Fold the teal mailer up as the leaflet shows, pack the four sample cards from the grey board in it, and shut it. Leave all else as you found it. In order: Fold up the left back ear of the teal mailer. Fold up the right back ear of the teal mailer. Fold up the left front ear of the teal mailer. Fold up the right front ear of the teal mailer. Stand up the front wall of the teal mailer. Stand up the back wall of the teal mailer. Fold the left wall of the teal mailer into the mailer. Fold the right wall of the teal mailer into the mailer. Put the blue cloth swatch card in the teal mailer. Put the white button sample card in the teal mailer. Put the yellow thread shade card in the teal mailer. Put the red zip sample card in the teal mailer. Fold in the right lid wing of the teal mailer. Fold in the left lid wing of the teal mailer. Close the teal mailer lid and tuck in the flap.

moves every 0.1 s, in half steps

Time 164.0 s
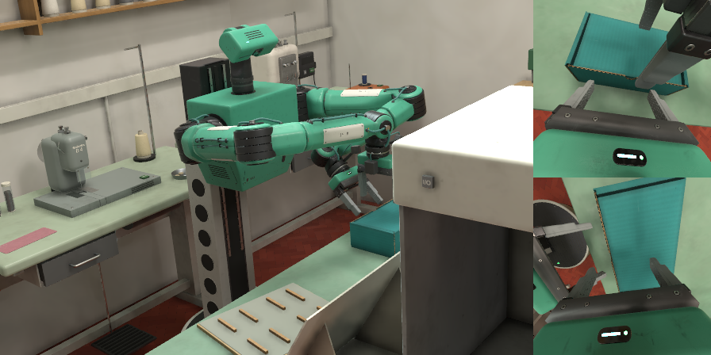C519 R563680723500600500574500432099e478621682 L561693737553569451432500426100e605636817

R428432460 L537436545520500520500
R423436458e422472474 L539436544519500521500
R422438460e421472478 L540436545519500521500
R428444465499500501500 L537440542519500518500
R455466478 L521462527511500511500
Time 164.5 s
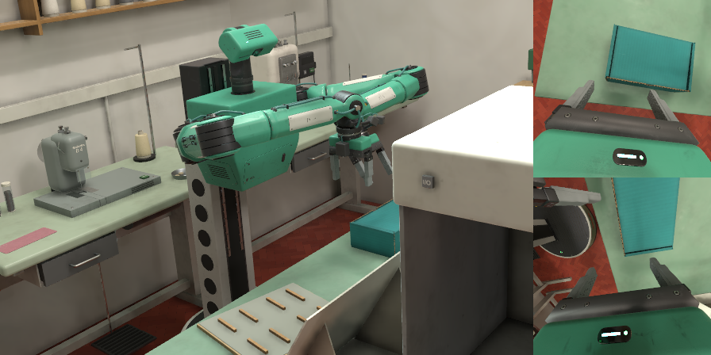C519 R543662712500600500574500432099e457614675 L572676749538586465432500427100e611624839

hold
hold
hold
R497498503
hold
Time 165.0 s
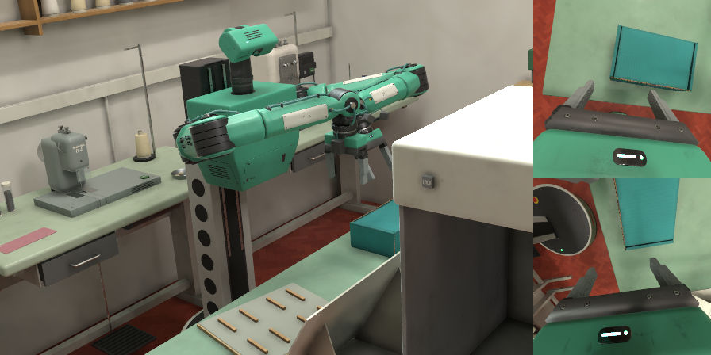C519 R541661711500600500574500432099e455614675 L573675750536587466432500427100e611624841

hold
hold
hold
R499498501
hold
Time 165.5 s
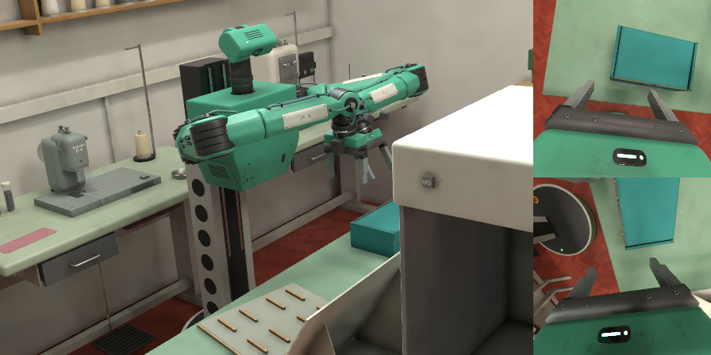C519 R541661711500600500574500432099e455614675 L573675750537587466432500427100e611624840

hold
hold
hold
hold
hold
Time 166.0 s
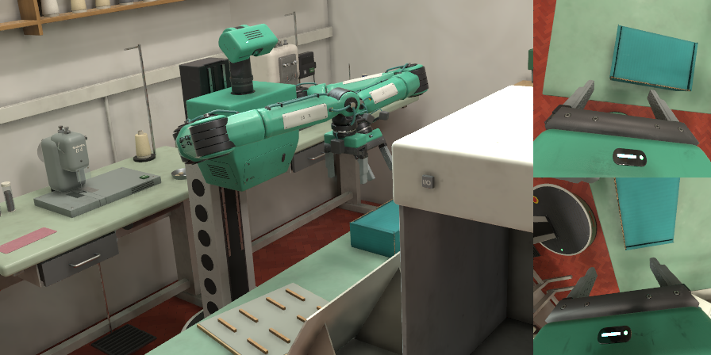C519 R541661711500600500574500432099e455614675 L573675750537587466432500427100e611624840

done
